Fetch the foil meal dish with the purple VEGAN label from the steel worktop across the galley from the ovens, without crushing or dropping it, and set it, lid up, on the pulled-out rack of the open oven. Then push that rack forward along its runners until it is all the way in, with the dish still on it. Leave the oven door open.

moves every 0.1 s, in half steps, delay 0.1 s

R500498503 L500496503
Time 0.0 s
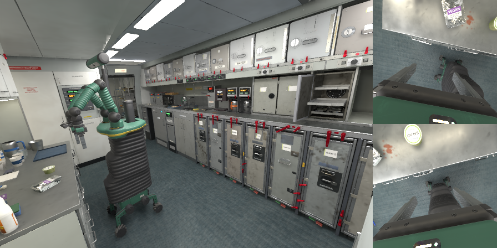C514 R232609572500600500437500578110e243490631 L291598511500600500437500578110e314483570

L492502500497498503500
L478512493493494504500
L460526486490488507500
L441538478485484511500
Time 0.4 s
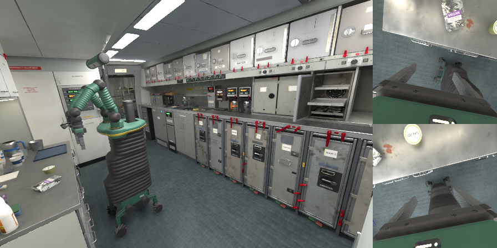C514 R232609572500600500437500578110e243490630 L288600509498600497434501575110e313483569

L429546470480482513500
L423548467477480516500
L421548467477478516500
R501496504 L421550467478478518500
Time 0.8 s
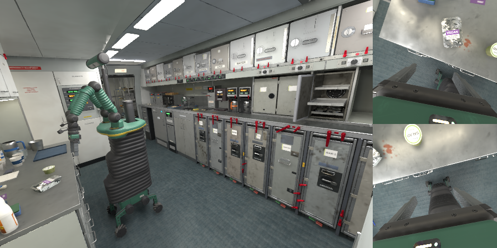C514 R232610572500600500437500578110e243490630 L273611502490598482424504565110e307486562

L421550467477478519500
L419548466475478517500
L419548466475478517500
L422548466477478516500
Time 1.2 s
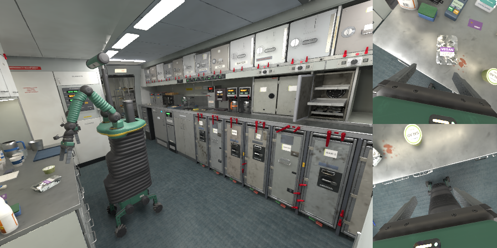C514 R232609572500600500437500578110e243490631 L255622494483592465414503551110e292493557

L428542469478480515500
L437536473480482513500
L455526481483486511500
L472514488488492508500
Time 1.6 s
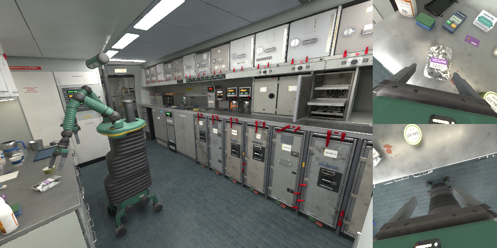C514 R232609572500600500437500578110e243490631 L241632488481584450407501537110e272506559

L486504494
L496498498
hold
hold
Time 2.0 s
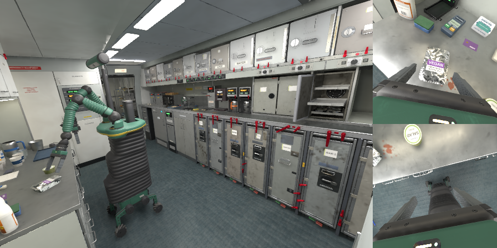C514 R232609572500600500437500578110e243490631 L238634486480582446406500535110e267510560

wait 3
L501494504
hold
L501496504
hold
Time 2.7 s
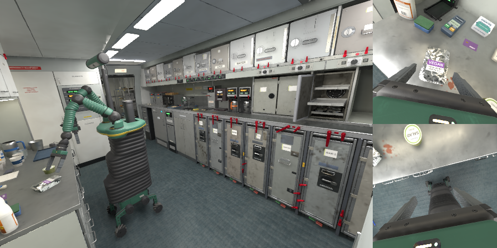C514 R232609572500600500437500578110e243490631 L238633486480582446406500535110e267510560

hold
L493514490
L485530475499502499500
L483538470
L483538472500502500500
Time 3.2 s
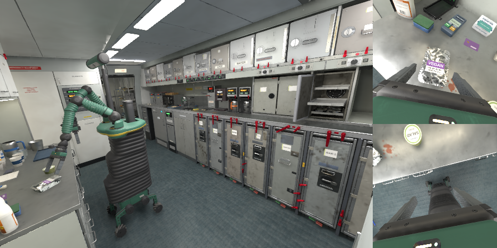C514 R232609572500600500437500578110e243490631 L237637484480582446407500536110e265514558

L488536475
L491532478
L492528480
L492528483
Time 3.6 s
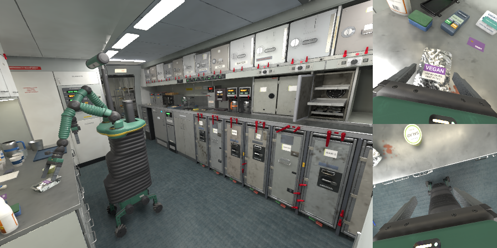C514 R232609572500600500437500578110e243490631 L234646478480582447407501536110e262522552

L492528483
L494524484
L498512491
hold
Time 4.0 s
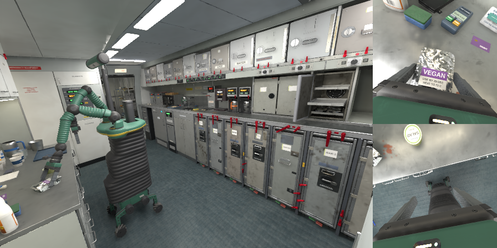C514 R232609572500600500437500578110e243490631 L232653473480582447407501536110e261530548

hold
L501494504499500501497
L500496503
L500496503500500500497
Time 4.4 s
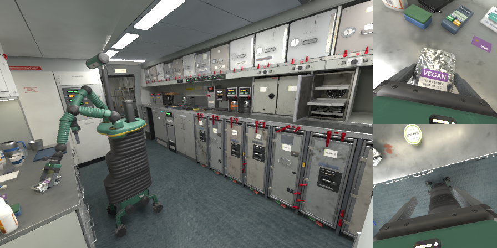C514 R232609572500600500437500578110e243490631 L232653473479582446407500536107e261530548

hold
L500496503500500500497
hold
L500496503500500500497
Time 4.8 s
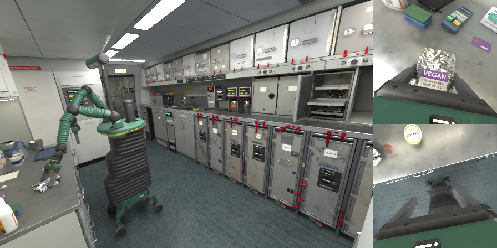C514 R232609572500600500437500578110e243490631 L232653473479582447407500536101e261530548

hold
L501496501500500500497
hold
L500496503500500500497
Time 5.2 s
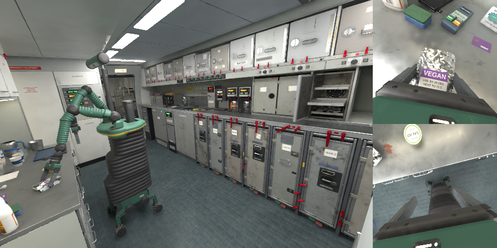C514 R232609572500600500437500578110e243490631 L232653473479582447407500536098e261530548

L500496503500500500497
L500496503499500501497
L500496503499500501497
L500496503500500500497
L500496503500500500497
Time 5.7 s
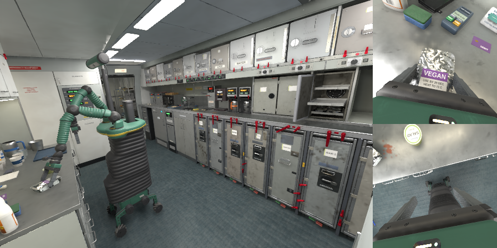C514 R232609572500600500437500578110e243490631 L232653473479582446407500536096e261530548

L500496503500500500497
L501492501500500500497
L501472501500500500497
L501448504500500500497
L502426509500500500497
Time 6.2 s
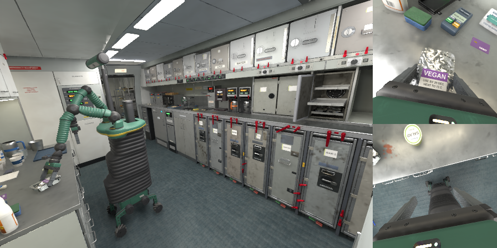C514 R232609572500600500437500578110e243490631 L232650473479582447407500536096e262528548

L507410513500500500497
L511404520500500500497
L514406530497500500497
L521410543497500500497
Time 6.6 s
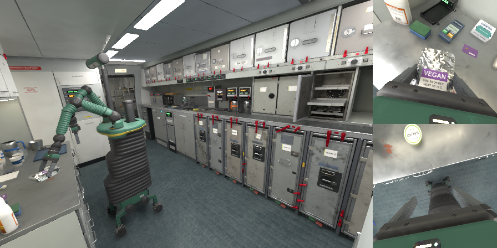C514 R232609572500600500437500578110e243490631 L233632476479582447407500537096e267515554

L525412553500500500497
L529412558500500500497
L530414559500498500497
L530416559500498500497
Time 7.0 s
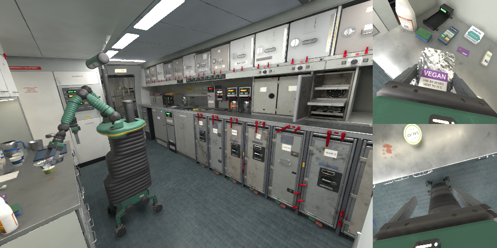C514 R232609572500600500437500578110e243490631 L239614486479582446407500537096e275499567

L530416559499500499497
L529414561499500499497
L527416559500498500497
L526424555
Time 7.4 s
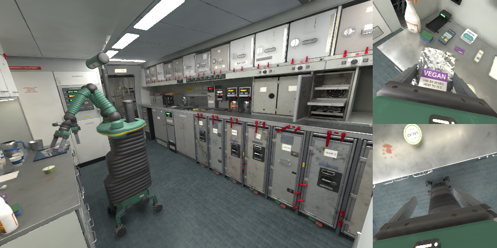C514 R232609572500600500437500578110e243490631 L245596499479582446407500537096e286488585

L524434546
L518450535
L513466523
L505480512
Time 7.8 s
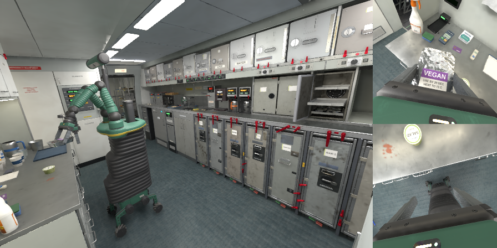C514 R232609572500600500437500578110e243490630 L250584508479582446407500536096e298484598

hold
L501494501
L501494501500500500497
L503494503500500500497
